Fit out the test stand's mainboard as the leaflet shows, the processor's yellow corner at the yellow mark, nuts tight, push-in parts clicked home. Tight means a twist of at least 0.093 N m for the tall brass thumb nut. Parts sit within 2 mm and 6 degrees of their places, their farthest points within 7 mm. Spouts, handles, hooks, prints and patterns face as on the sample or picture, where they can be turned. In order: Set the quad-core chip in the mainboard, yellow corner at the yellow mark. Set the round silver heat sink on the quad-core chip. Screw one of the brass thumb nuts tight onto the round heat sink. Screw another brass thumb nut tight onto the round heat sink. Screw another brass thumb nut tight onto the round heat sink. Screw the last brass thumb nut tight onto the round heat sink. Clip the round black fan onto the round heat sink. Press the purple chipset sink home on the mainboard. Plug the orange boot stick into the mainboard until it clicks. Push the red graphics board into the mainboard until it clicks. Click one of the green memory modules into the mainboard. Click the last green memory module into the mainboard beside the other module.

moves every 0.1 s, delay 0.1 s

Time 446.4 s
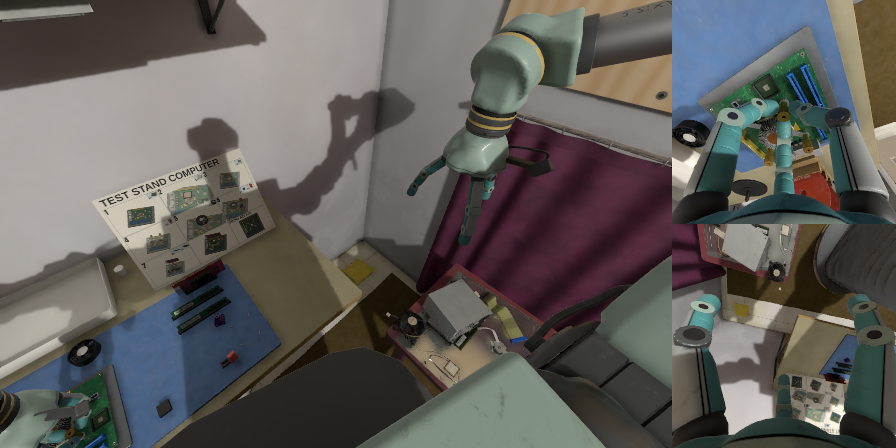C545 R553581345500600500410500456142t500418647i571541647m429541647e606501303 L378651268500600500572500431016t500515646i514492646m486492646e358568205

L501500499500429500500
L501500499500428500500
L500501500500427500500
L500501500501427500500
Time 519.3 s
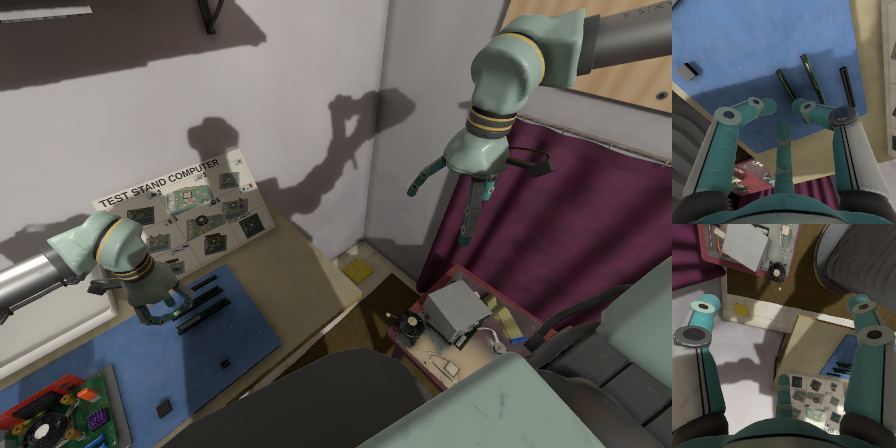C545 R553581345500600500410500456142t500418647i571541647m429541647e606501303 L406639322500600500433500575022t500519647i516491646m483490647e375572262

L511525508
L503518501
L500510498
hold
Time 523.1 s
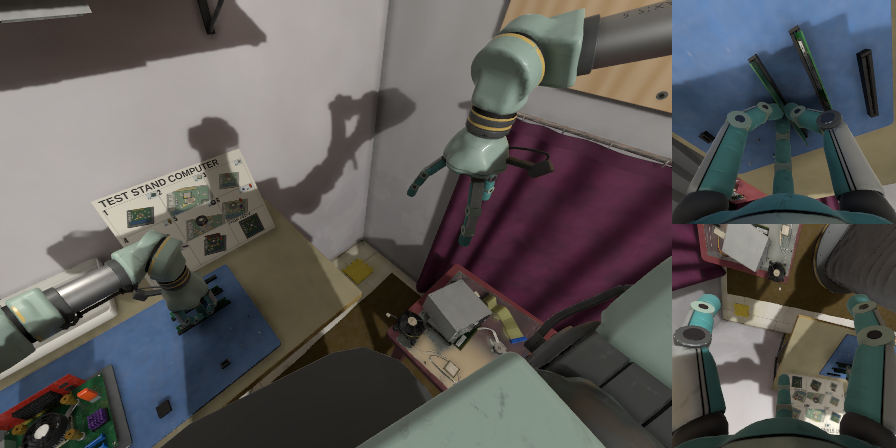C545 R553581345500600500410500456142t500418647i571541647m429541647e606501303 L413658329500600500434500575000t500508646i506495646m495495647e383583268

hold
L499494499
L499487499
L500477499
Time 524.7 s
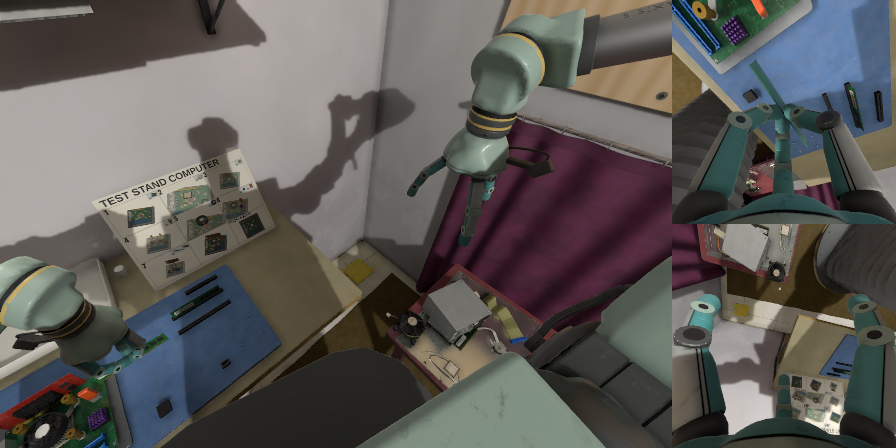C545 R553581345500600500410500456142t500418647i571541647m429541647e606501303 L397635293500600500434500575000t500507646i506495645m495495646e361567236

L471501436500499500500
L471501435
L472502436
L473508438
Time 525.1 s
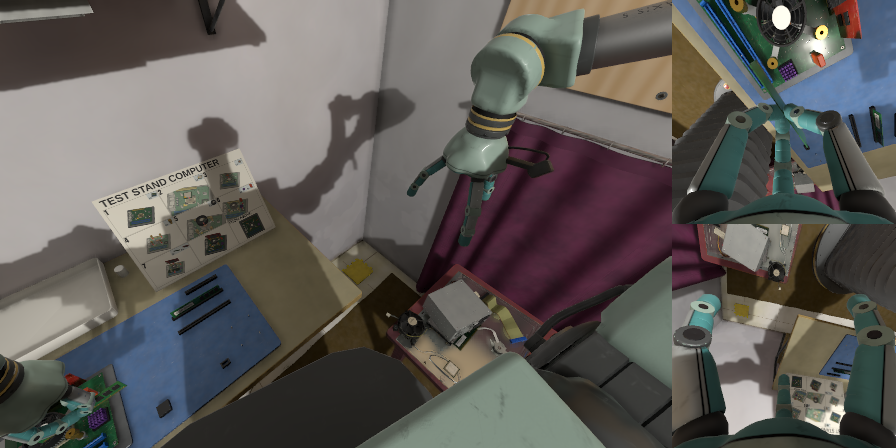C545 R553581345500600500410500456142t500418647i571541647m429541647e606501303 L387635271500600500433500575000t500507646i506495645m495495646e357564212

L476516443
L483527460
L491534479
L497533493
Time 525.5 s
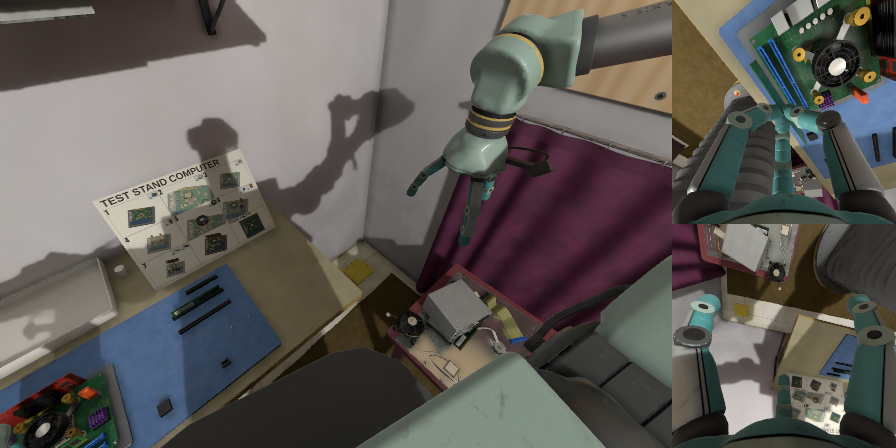C545 R553581345500600500410500456142t500418647i571541647m429541647e606501304 L379641254500600500433500575000t500507646i506495645m495495646e359561191

L500527499
L501516500
L501508499
hold
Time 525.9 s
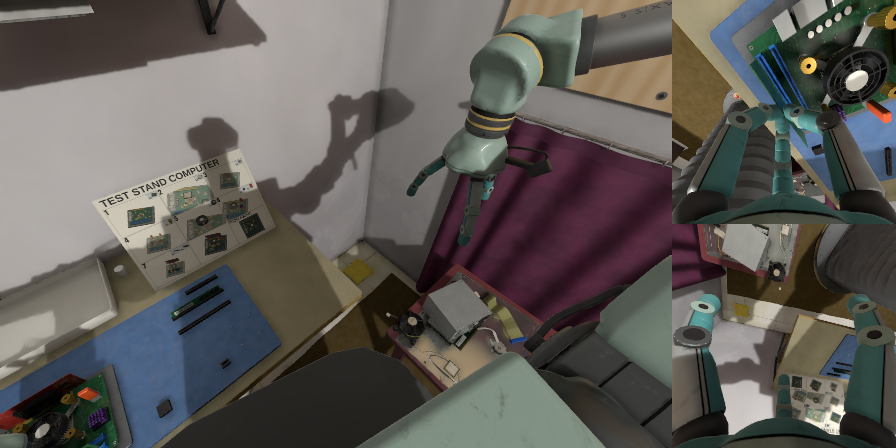C545 R553581345500600500410500456142t500418647i571541647m429541647e606501304 L379649253500600500433500575000t500507646i506495645m495495646e360564191

hold
Lm528519473
hold
hold
hold
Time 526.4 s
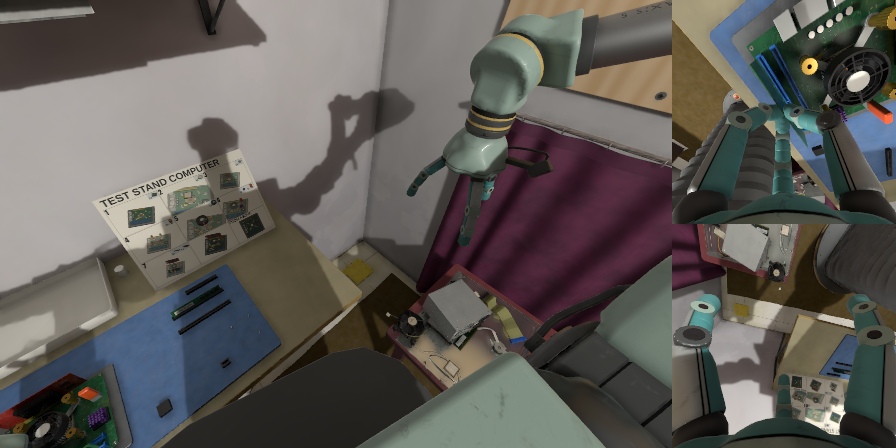C545 R553581345500600500410500456142t500418647i571541647m429541647e606501304 L379650253500600500433500575000t500507646i505495645m495495646e359564192

L502501500
hold
hold
hold
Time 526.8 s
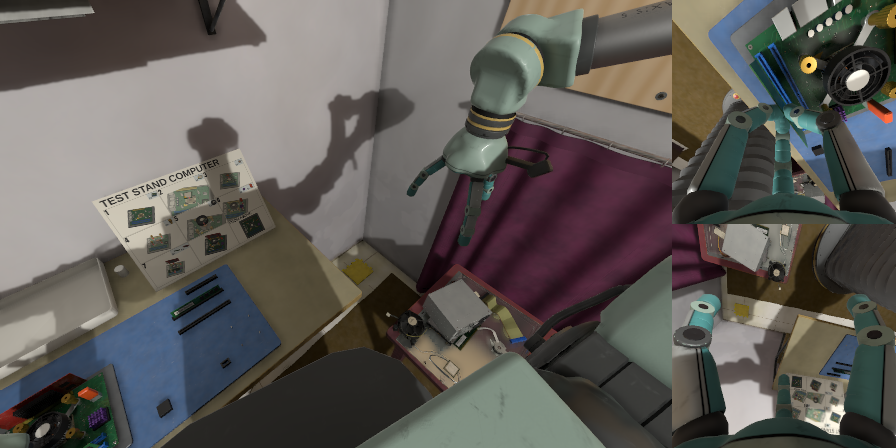C545 R553581345500600500410500456142t500418647i571541647m429541647e606501304 L379650253500600500433500575000t500507646i505495645m495495646e359564192

L499500500503500496500
L498499499505500493500
L497501498507499491500
L498504497507499492500
L498506498505500494500
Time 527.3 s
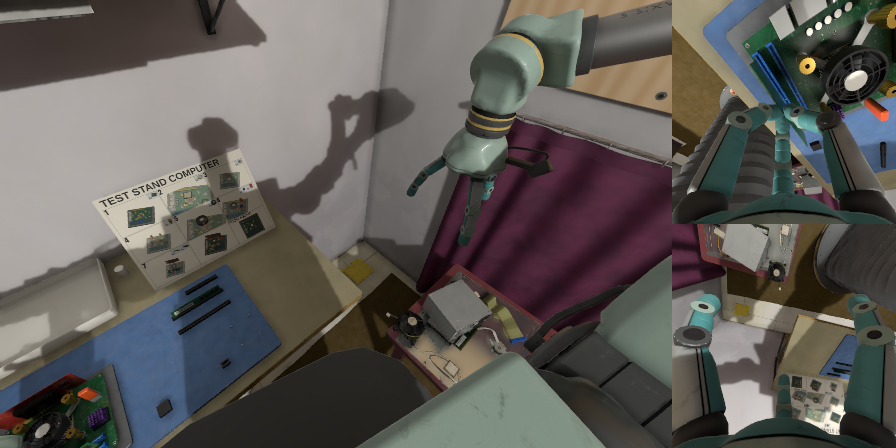C545 R553581345500600500410500456142t500418647i571541647m429541647e606501304 L379649253506600505433501574000t500507646i505495645m495495646e360563188

L499506499503500497500
L500505499
hold
L501502498
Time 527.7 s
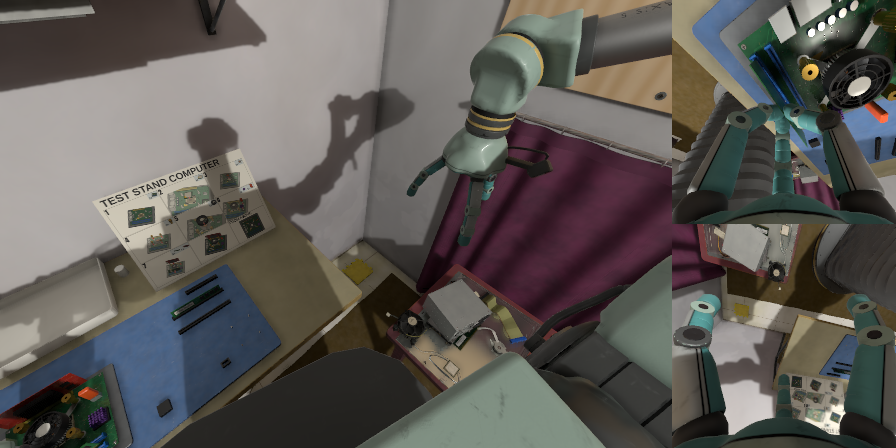C545 R553581345500600500410500456142t500418647i571541647m429541647e606501304 L378651253511599509433501574000t500507646i505495645m495495646e361562186

L500502498499500501500
L501504499497500504500
L502506501495500506500
hold
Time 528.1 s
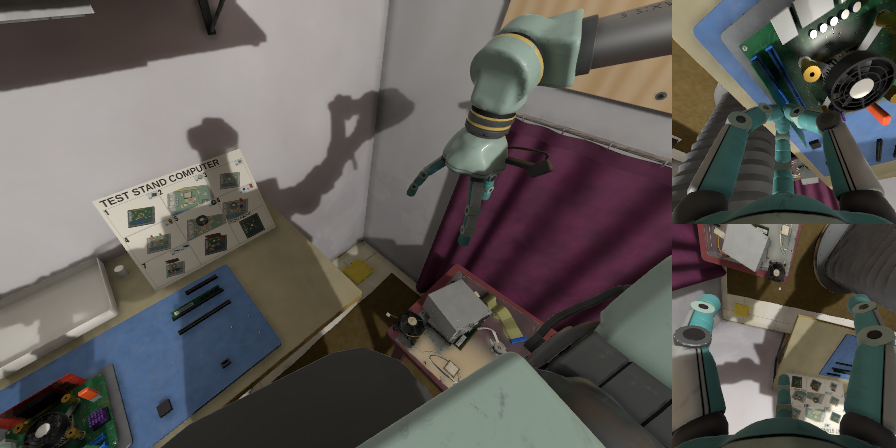C545 R553581345500600500410500456142t500418647i571541647m429541647e606501304 L378652253510599508433501574000t500507646i505495645m495495646e361562187

L501504500497500503500t500474482m527519474
L501504500
hold
hold
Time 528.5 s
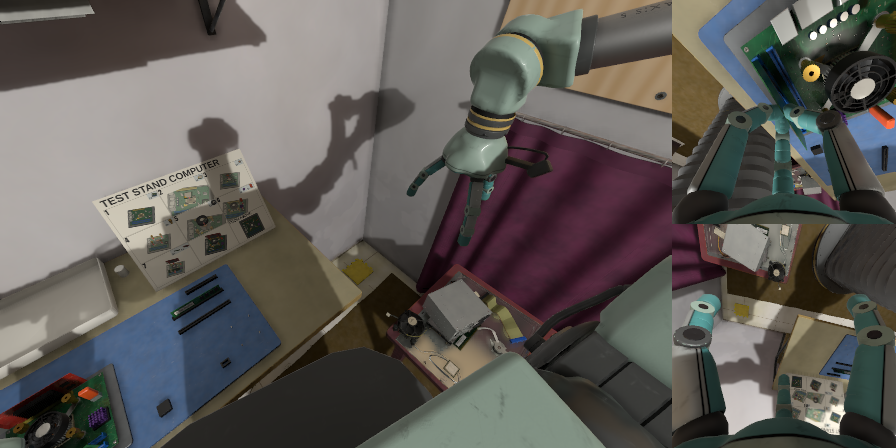C545 R553581345500600500410500456142t500418647i571541647m429541647e606501304 L378652253505600504433501574000t500507646i505495645m495495646e360564189

hold
L502505500498500503500
L503505501495500505500e497503516
L504506501495500505500
L503507501
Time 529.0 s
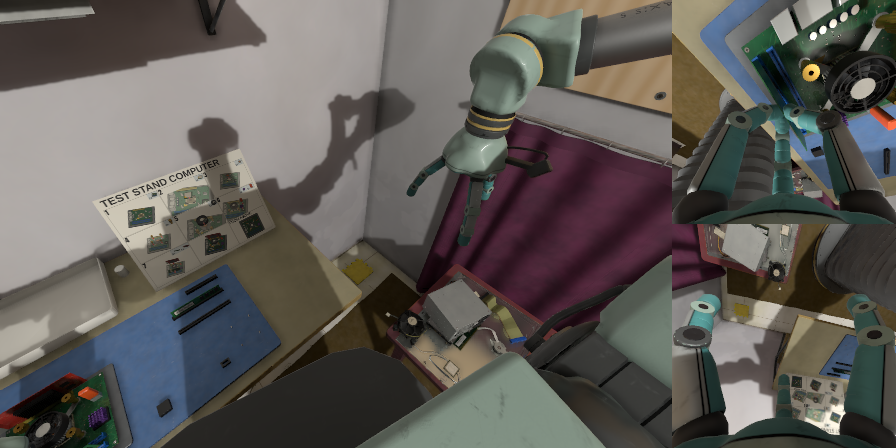C545 R553581345500600500410500456142t500418647i571541647m429541647e606501304 L378652254503600502433500574000t500507646i506495645m495495646e359564191

L503509501
L502510500
L502512500
L502513500m526520475
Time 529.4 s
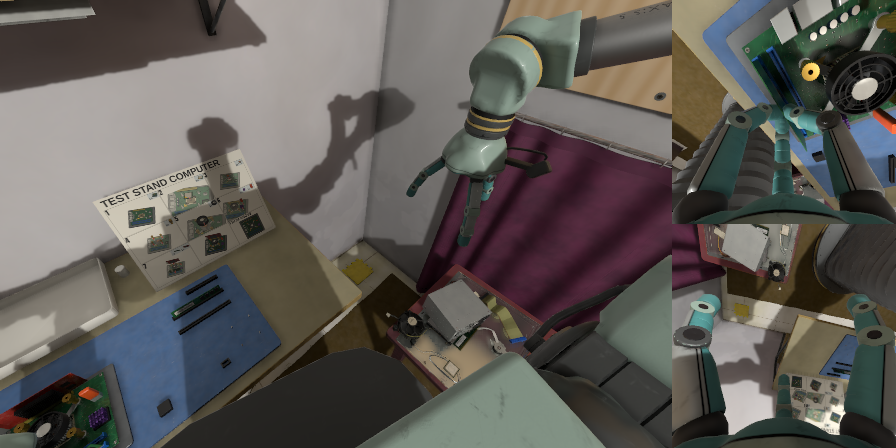C545 R553581345500600500410500456142t500418647i571541647m429541647e606501304 L378653254500600499433501574000t500507646i506495645m495495646e359565194

L502515499t500475483m528519473
L502516499
L501518499
L501520499
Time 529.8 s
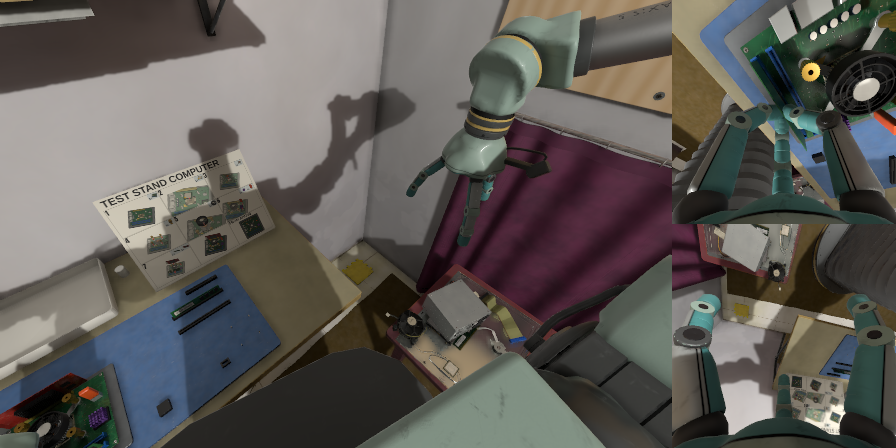C545 R553581346500600500410500456142t500418647i571541647m429541647e605501305 L378654254500600500433500574000t500506645i506495645m496494646e358566195

L501519498
L499502499500500500500
L500501498
hold
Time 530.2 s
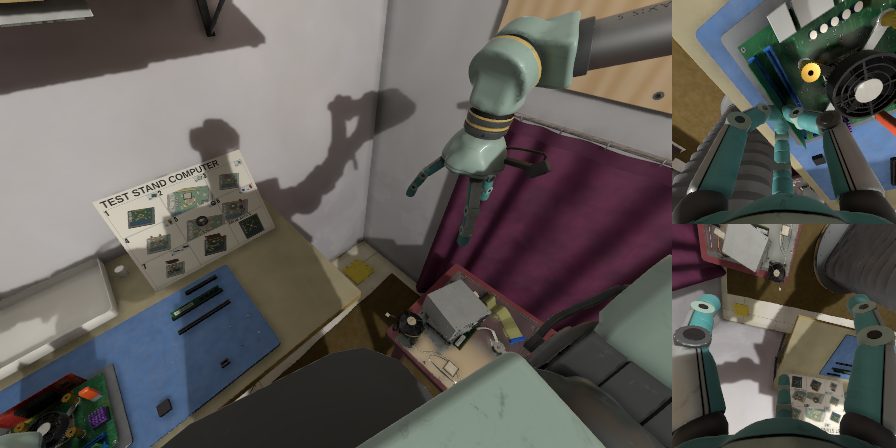C545 R553582346500600500410500456142t500418647i571541647m429541647e605501305 L377655254499600500433500574000t500506645i505494645m495494646e358566195

L500503499
hold
hold
L501503499
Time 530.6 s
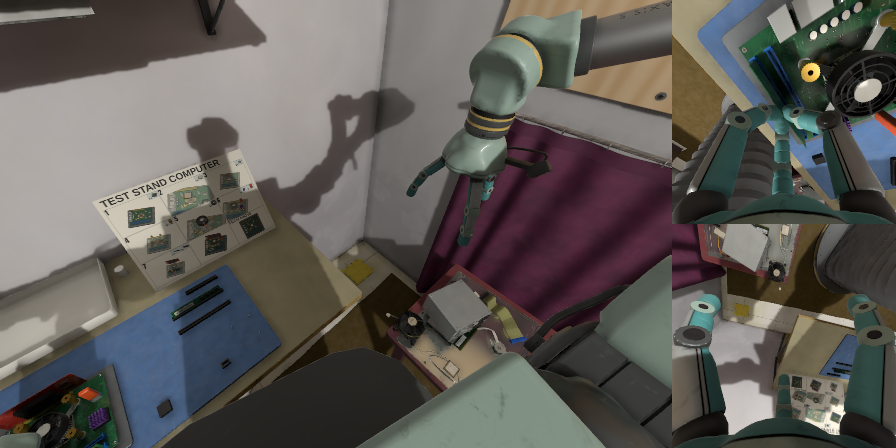C545 R553581345500600500410500456142t500418647i571541647m429541647e606501304 L378655254500600499433500574000t500506645i505494645m495494646e359566194

hold
L501502498
L501501498
L501500498
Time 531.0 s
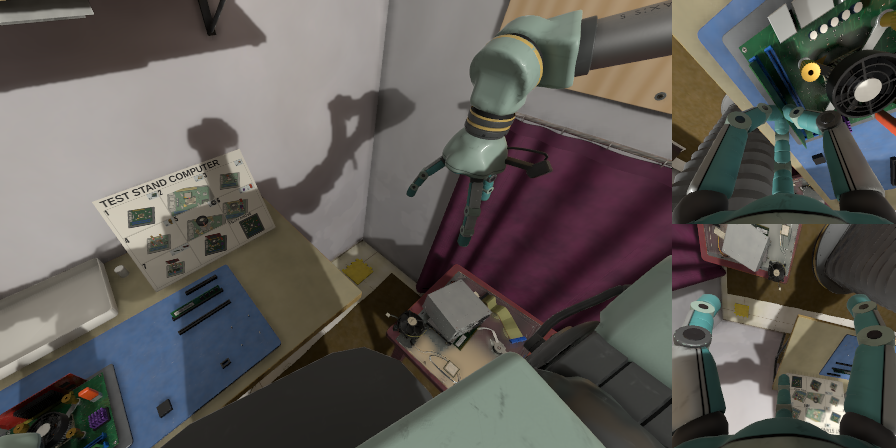C545 R553581345500600500410500456142t500418647i571541647m429541647e606501304 L378655254500600499433500574000t500506646i505494645m495494646e359566194

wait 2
Lt500481488i478514483m522515482
Lt500493496i492505495m508505495
L501501498t500501500i501500500m499500500
L501500498t500502500i502499500m499499500
L501497498i500500499
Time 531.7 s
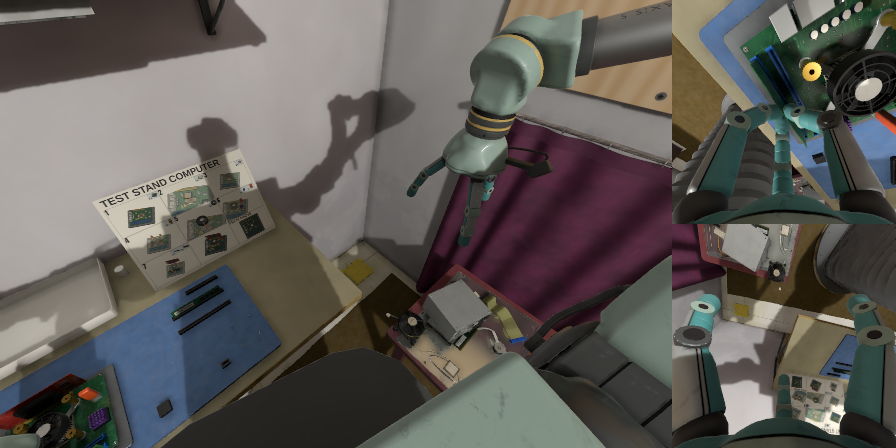C545 R553581345500600500410500456142t500418647i571541647m429541647e606501304 L379655253500600500433500574001t500508646i506494646m494494647e359566194

L501491499m500500499
L501481499501500500500
L501473499t500498499
L500469499t500499499m499500500
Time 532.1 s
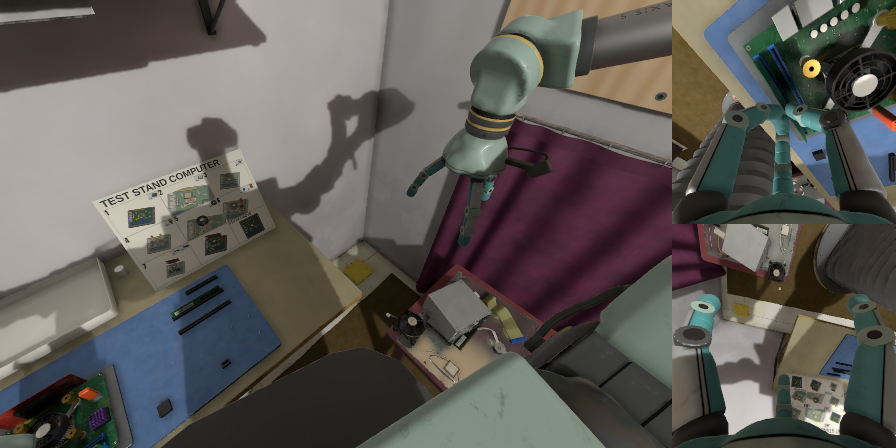C545 R553581345500600500410500456142t500418647i571541647m429541647e606501304 L379652253500600500433500574004t500510646i507494645m493493646e359564192

L500471500t500501500i501500501
L500481500i502500501m499501500
L501491499m499501500
Lt500501501i502501501
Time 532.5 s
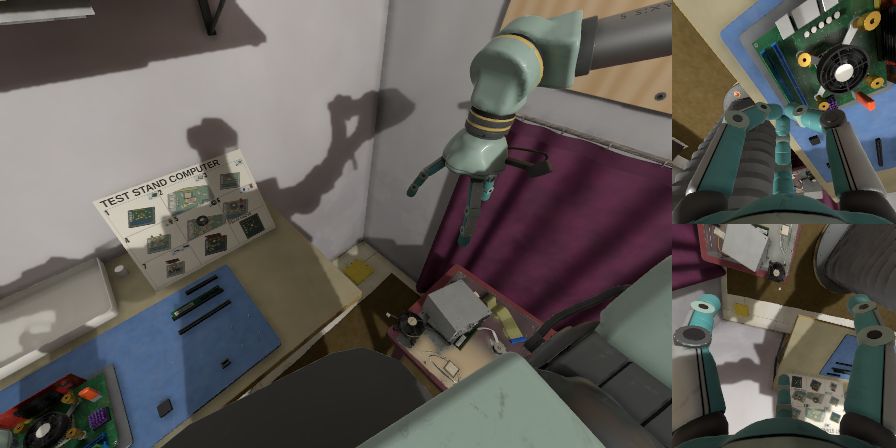C545 R553581345500600500410500456142t500418647i571541647m429541647e606501304 L379642253500600500433500574004t500510646i508494646m492494646e360561189

hold
hold
Lm499500500
L502499504t500508500i507496500m492496500
L504496512
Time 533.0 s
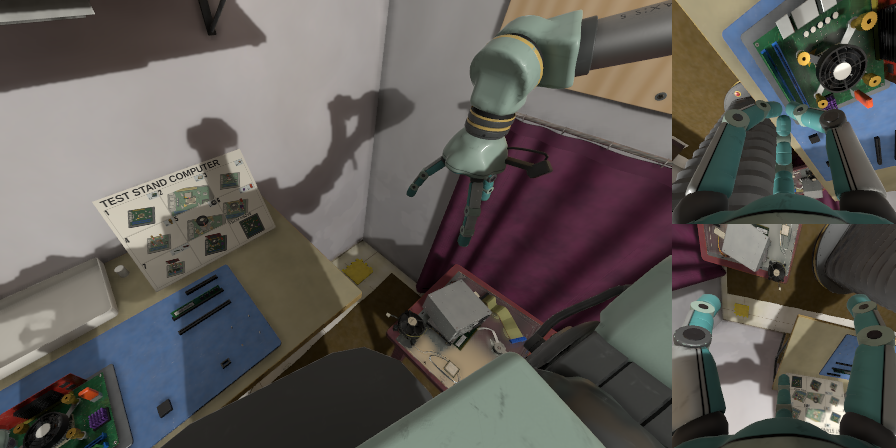C545 R553581345500600500410500456142t500418647i571541647m429541647e606501304 L379641253500600500433500574006t500511647i510495647m491494646e360561189

L508495524
L512496537
L516498548
L519499556
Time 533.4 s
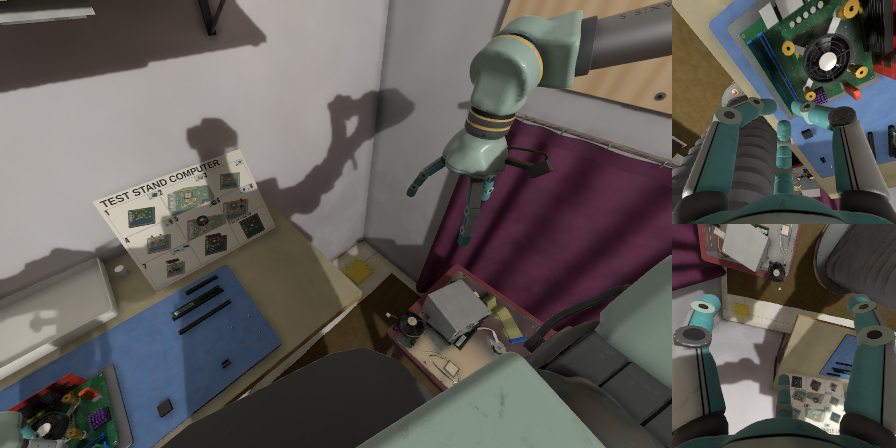C545 R553581345500600500410500456142t500418647i571541647m429541647e606501304 L381639260500600500433500574022t500519647i516491646m483491646e358563196

L520500559500501500500e500508566
L521501560
L521500561
L521500561
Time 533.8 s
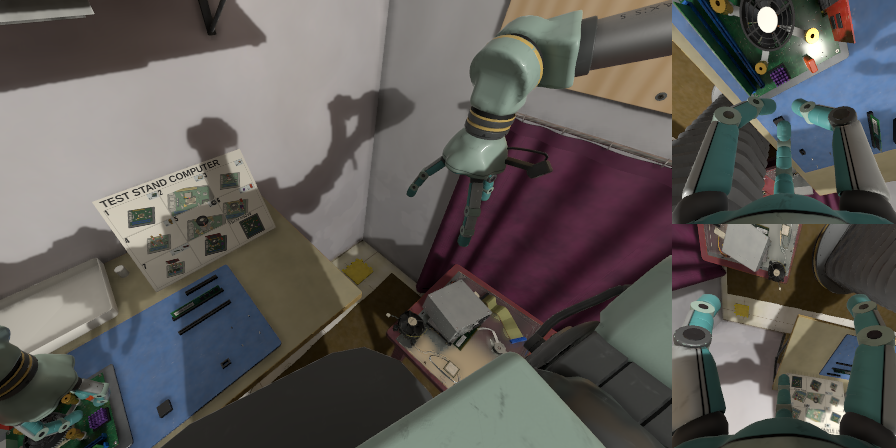C545 R553581345500600500410500456142t500418647i571541647m429541647e606501304 L387639280500600500433500575022t500519647i517491647m483490646e358567218

L521500561
L521500561
L521500561
L521501561
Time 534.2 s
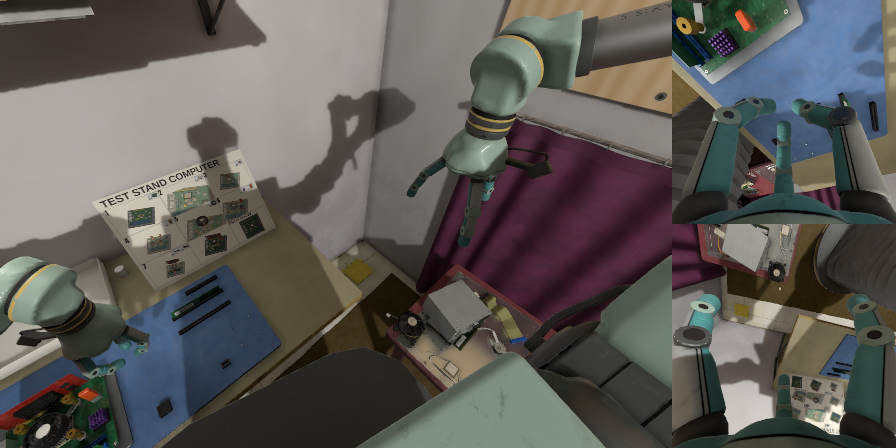C545 R553581345500600500410500456142t500418647i571541647m429541647e606501303 L394639301500600500433500575022t500519647i517491647m483490646e363569240

L520501561
L520501561
L519505557
L517513550
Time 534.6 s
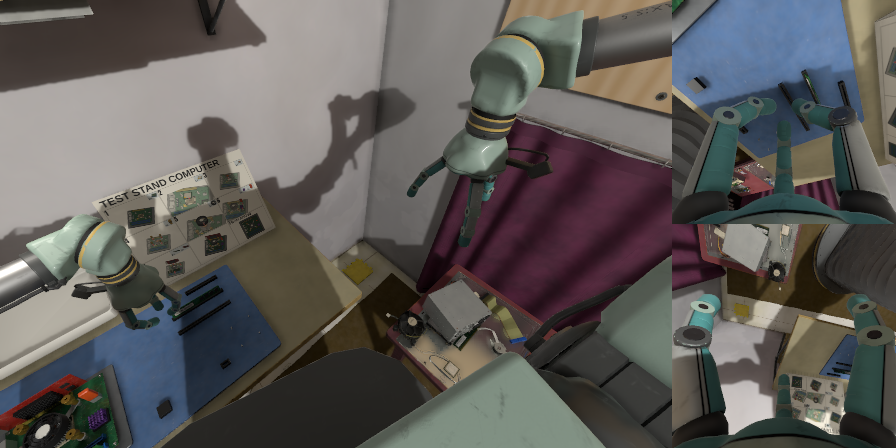C545 R553581345500600500410500456142t500418647i571541647m429541647e606501303 L401639323500600499433500575022t500519647i517491647m483490646e373570259

L513521536
L507525519501501500500
L502522507
hold
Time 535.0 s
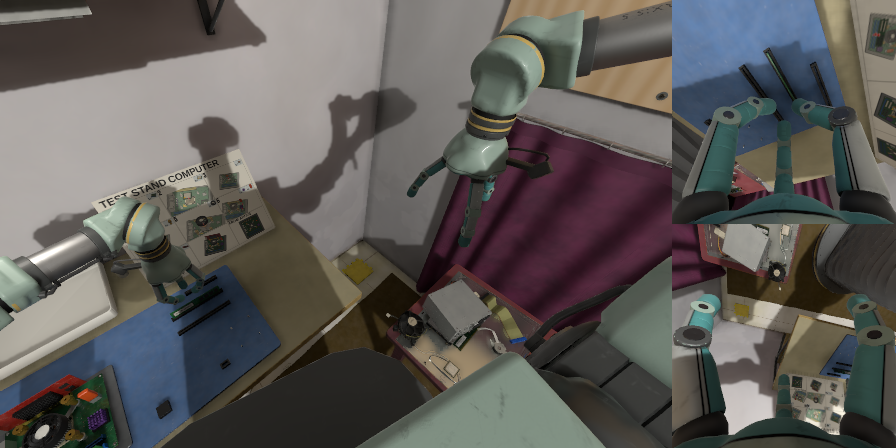C545 R553582345500600500410500456142t500418647i571541647m429541647e606501303 L406645337500600499434501575022t500519647i517491647m483490646e383573271

hold
hold
hold
hold
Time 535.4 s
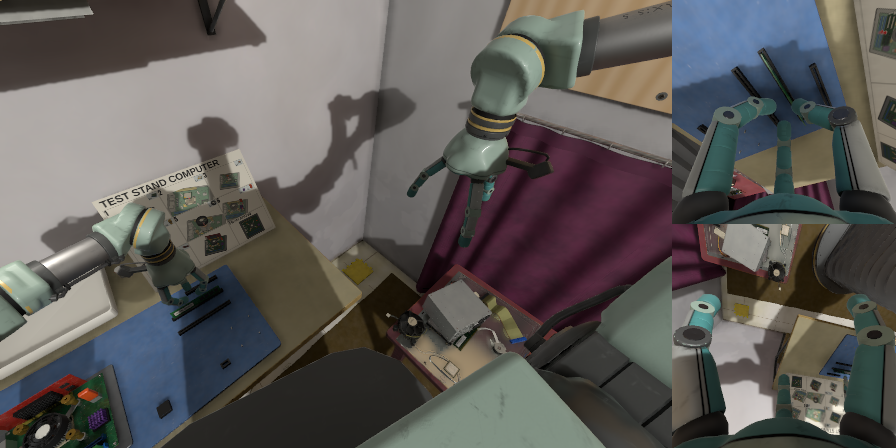C545 R553581345500600500410500456142t500418647i571541647m429541647e606501303 L406648338500600500434500575022t500519647i517491647m483490646e384575272

hold
L499501498
L499501497
hold
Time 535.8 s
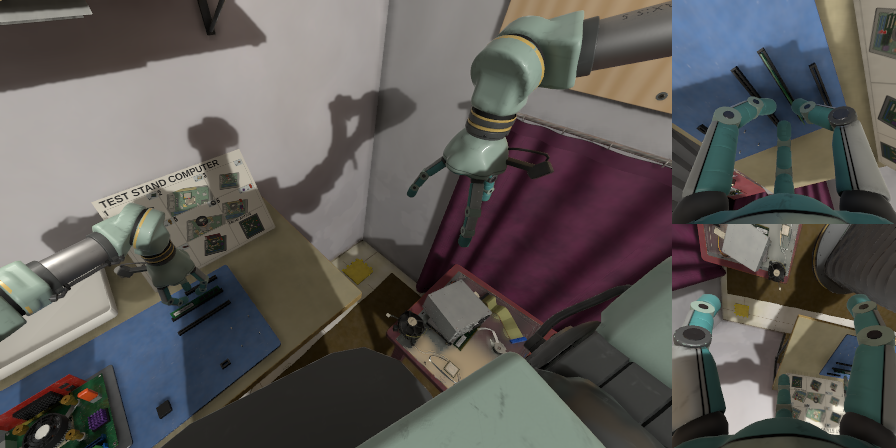C545 R553582345500600500410500456142t500418647i571541647m429541647e606501303 L406648338500600500434500575022t500519647i517491647m483490646e384575272

hold
hold
L499508500
L498516500
L498522500
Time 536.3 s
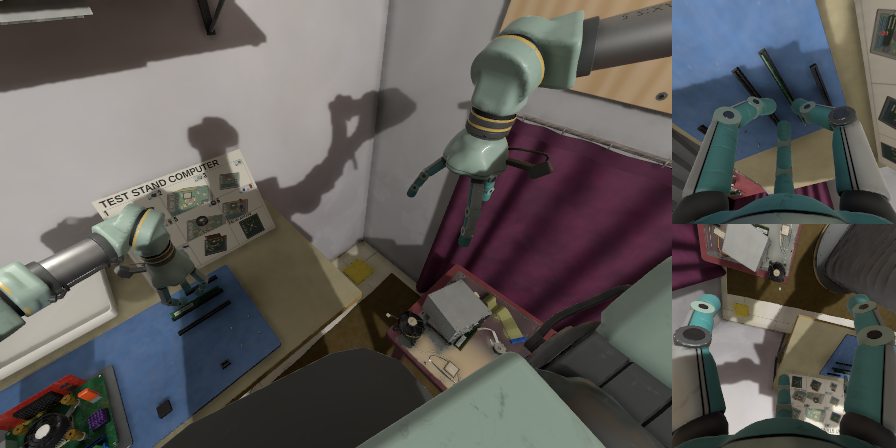C545 R553581345500600500410500456142t500418647i571541647m429541647e606501303 L406649338500600500434500575022t500519647i517491647m483490646e384576272

L499523499
L500520499
L500516499
hold
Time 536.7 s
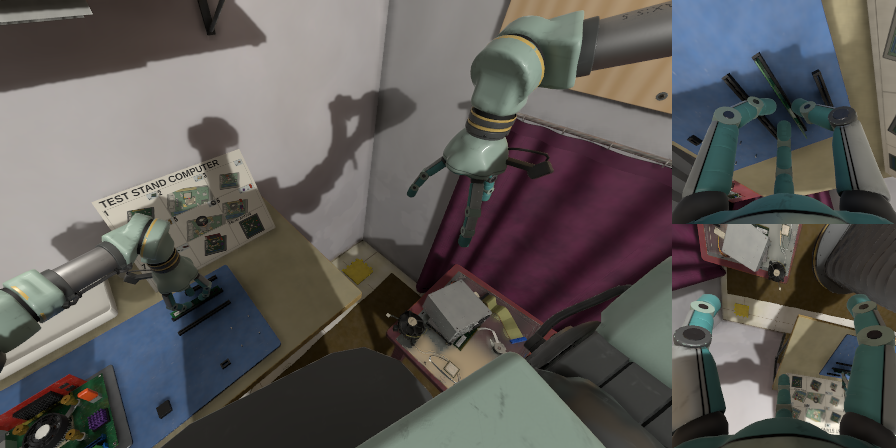C545 R553581345500600500410500456142t500418647i571541647m429541647e606501303 L405656338500600500434500575022t500519647i517491647m483490646e386580272

L499504499
hold
hold
Lt500494500i496502500m504502500
hold
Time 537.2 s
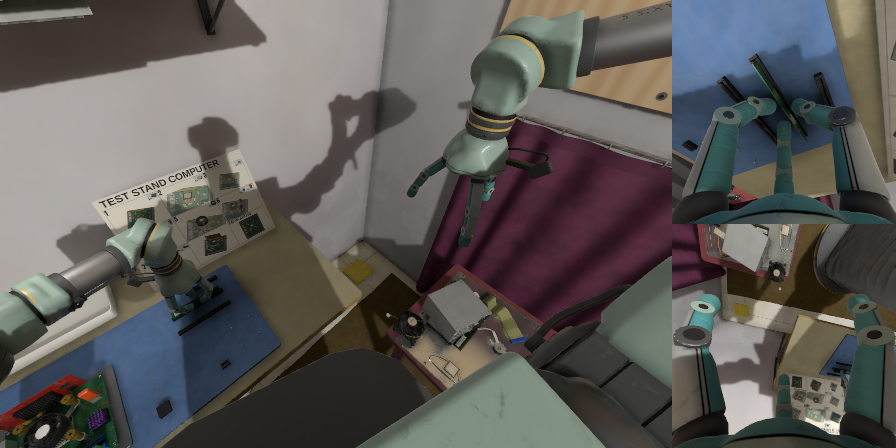C545 R553581345500600500410500456142t500418647i571541647m429541647e606501303 L405658338500600500434500575022t500519647i517491647m483490646e387581272

Lt500494500i496502500
Lt500494500i495502500m504502500
Lt500494500i496502500m504502500
Lt500494500i495503500m504502500
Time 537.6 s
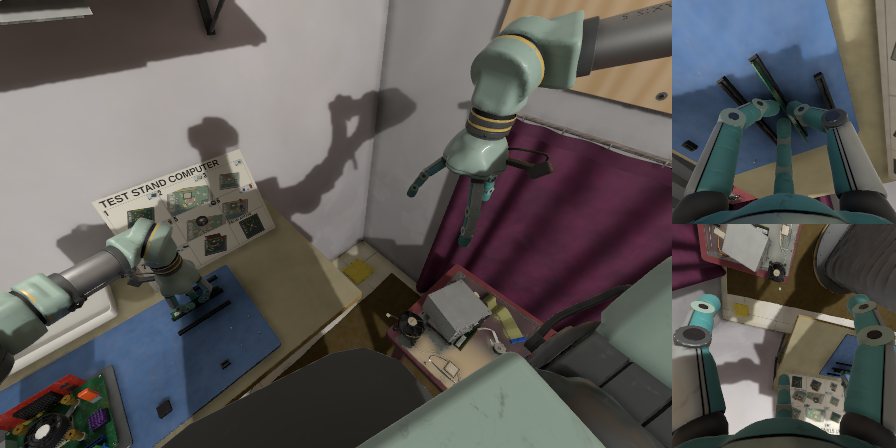C545 R553581345500600500410500456142t500418647i571541647m429541647e606501303 L405658338500600500434500575011t500512647i512493647m487492646e387581272

Lt500499499i495503500m504503500
Li495504499m505503500
Li494505499
Lm506504499
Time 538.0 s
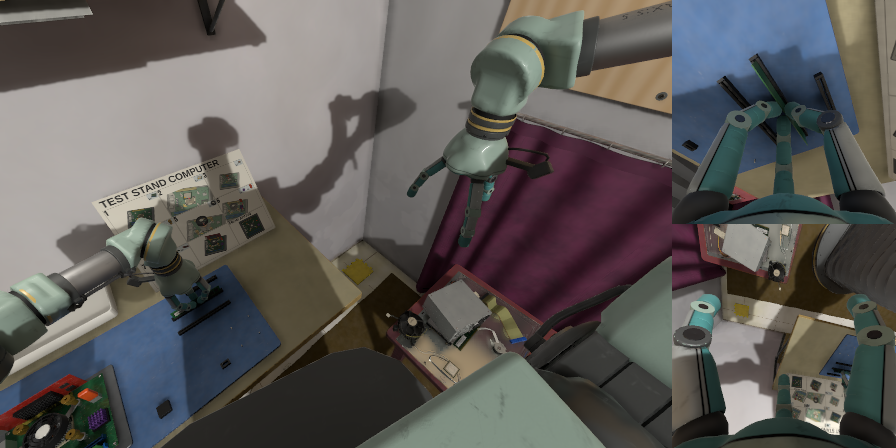C545 R553581345500600500410500456142t500418647i571541647m429541647e606501303 L405658338500600500434500575006t500510648i509494648m490494647e387581272

L500501499t500493497i492505495m508505495
Lt500483491i480512485m519511486
Lt500475484i470517474m528517475
Lt500473482i469518471m529518473
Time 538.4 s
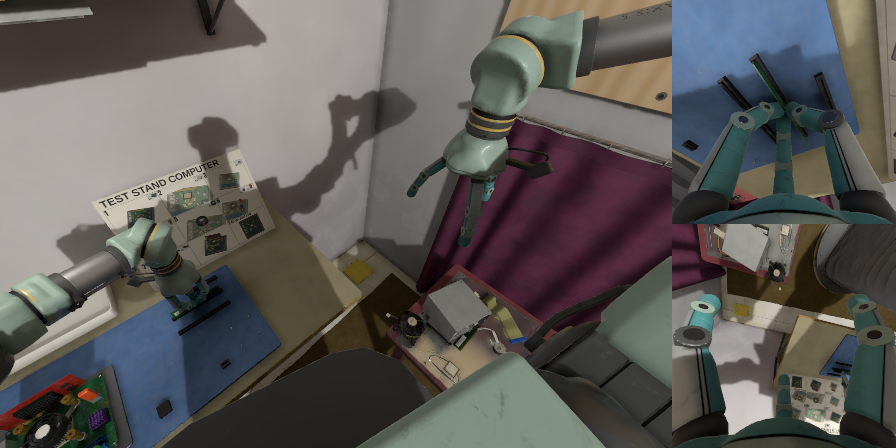C545 R553581345500600500410500456142t500418647i571541647m429541647e606501303 L405658338500600500434500575000t500510647i506496647m494496646e387581272

Lm529518473
hold
Lt500475483
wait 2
L499495499
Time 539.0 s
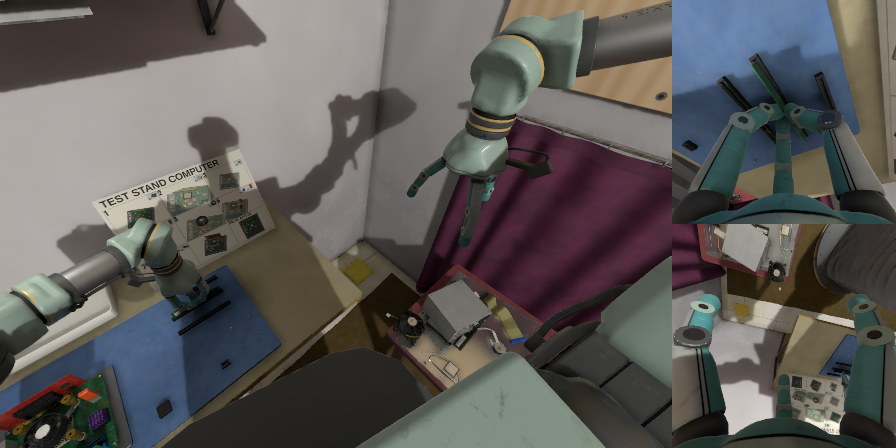C545 R553581345500600500410500456142t500418647i571541647m429541647e606501303 L405658338500600500434500575000t500508646i505496647m495496646e387581272

L499489499
L499480499
L499472499
L500460498
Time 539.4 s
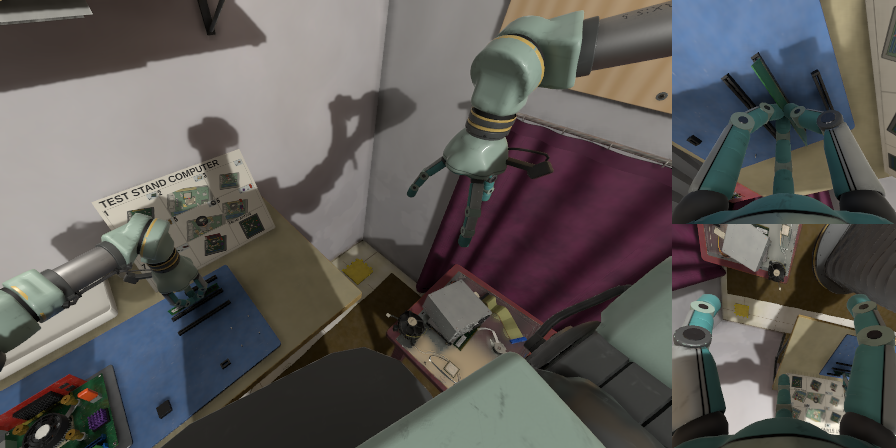C545 R553582345500600500410500456142t500418647i571541647m429541647e606501303 L405654338500600500434500575000t500508646i505496646m495496646e386579272

L499452495
L494454480
L487465463
L481480447
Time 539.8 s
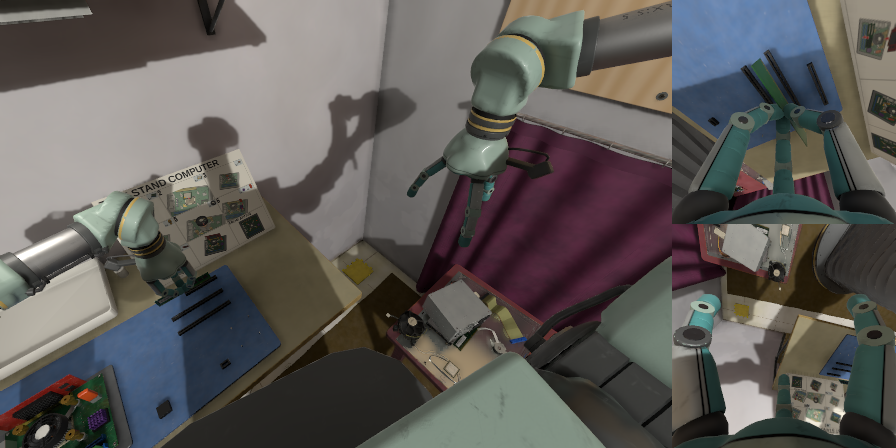C545 R553582345500600500410500456142t500418647i571541647m429541647e606501303 L404638335500600501434499575000t500508646i505496646m495496646e381570270

L478491440
L478499437
L478501437
L478501437
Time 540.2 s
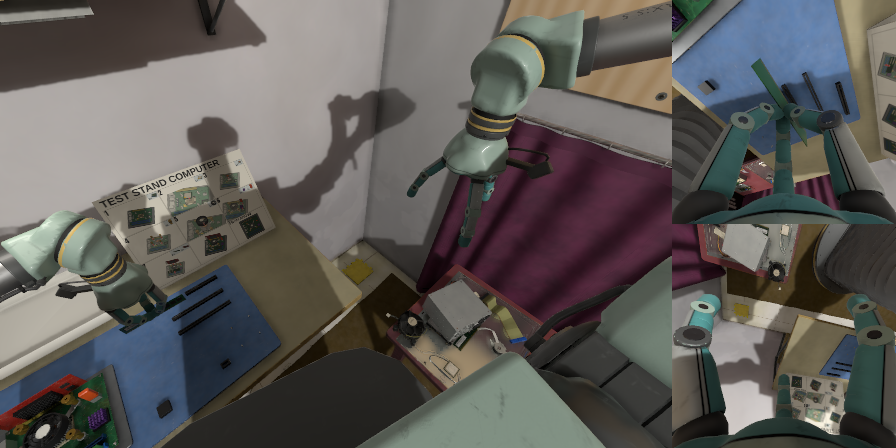C545 R553581345500600500410500456142t500418647i571541647m429541647e606501303 L397635315500600501434499575000t500508646i505496646m495496646e369567254

L477501437499499500500
L477501437
L478501437
L478501437
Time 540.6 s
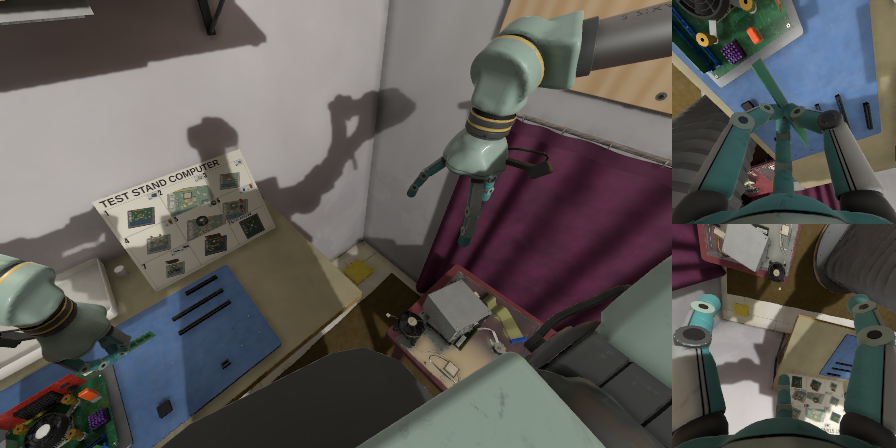C545 R553581345500600500410500456142t500418647i571541647m429541647e606501303 L389635294500600500433500575000t500508646i505496646m495496646e360566233

L478501437
L478501437
L478503438
L480511441
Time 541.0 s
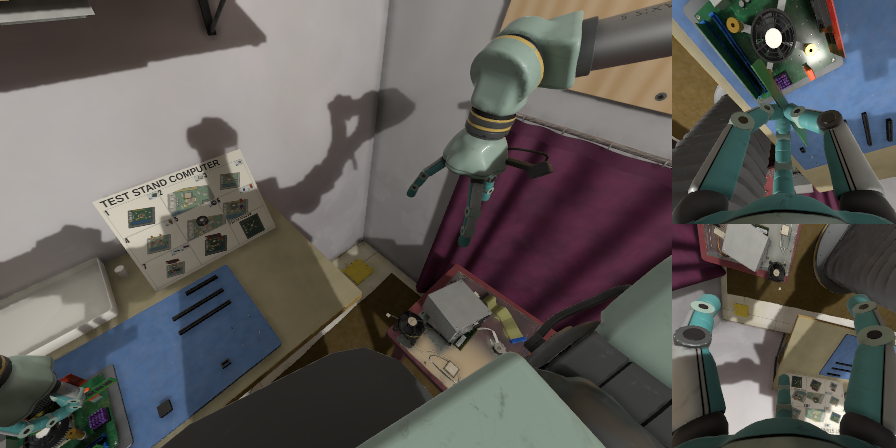C545 R553581345500600500410500456142t500418647i571541647m429541647e606501304 L382635273500600500434500575000t500508646i505496646m495496646e357563211

L482519448
L488528465
L494533483
L499531495
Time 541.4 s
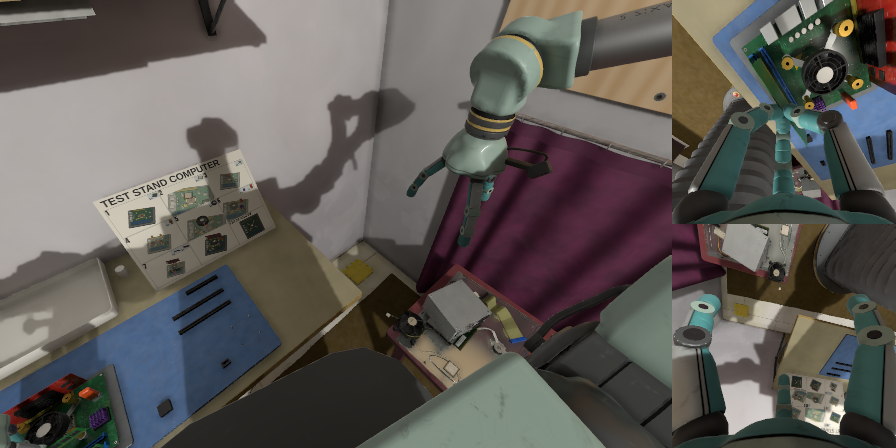C545 R553581345500600500410500456142t500418647i571541647m429541647e606501304 L376641257500600500433500575000t500508646i505496646m495496646e359561193

L501525499
L501515500
hold
hold
